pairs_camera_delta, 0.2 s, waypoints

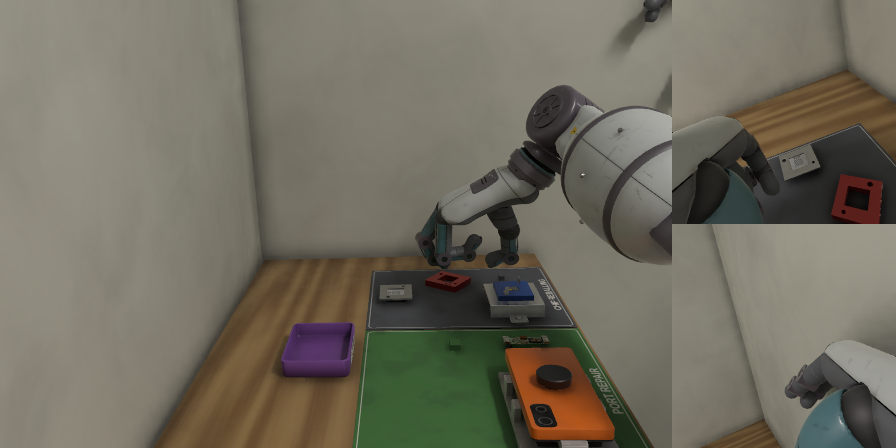R 542 -311 954, -64 75 -17, -65 -42 63, 119, tips 21 -14 152, 30 130 154, 6 130 155. L 195 64 951, 5 88 48, 100 -4 -3, 31, tips 23 -22 135, 24 -93 137, 9 -54 93. Camera 397, -6 -96 -28

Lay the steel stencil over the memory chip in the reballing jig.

R: position x=+0 y=+0 z=+0 | L: position x=-42 y=-3 z=+16 rotation rx=+9.9 ry=+0.8 rz=+0.4 grip=+1 thumb thumb_x=+0 thumb_y=+0 thumb_z=+0 index index_x=+0 index_y=+0 index_z=+0 middle middle_x=+0 middle_y=+0 middle_z=-1
